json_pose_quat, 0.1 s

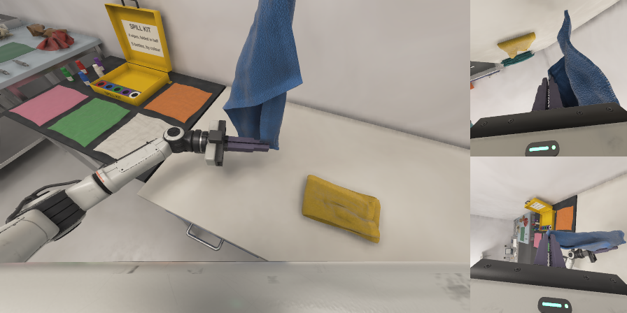R 485 -79 1377, 64 55 -54, -30 -47 -83, 5. L 455 -87 966, -6 -100 -4, 98 -6 21, 3. Base. Head 0 54. Camera 143 0 1350, 58 0 -81, 0 -100 0
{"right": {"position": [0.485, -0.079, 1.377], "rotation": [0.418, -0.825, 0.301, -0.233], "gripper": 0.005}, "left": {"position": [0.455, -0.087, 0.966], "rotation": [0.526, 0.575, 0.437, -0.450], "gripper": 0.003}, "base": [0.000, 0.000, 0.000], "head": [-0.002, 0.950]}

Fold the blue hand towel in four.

{"right": {"position": [0.488, -0.077, 1.377], "rotation": [0.417, -0.826, 0.303, -0.229], "gripper": 0.000}, "left": {"position": [0.452, -0.088, 0.967], "rotation": [0.543, 0.603, 0.401, -0.426], "gripper": 0.000}, "head": [0.001, 0.950]}
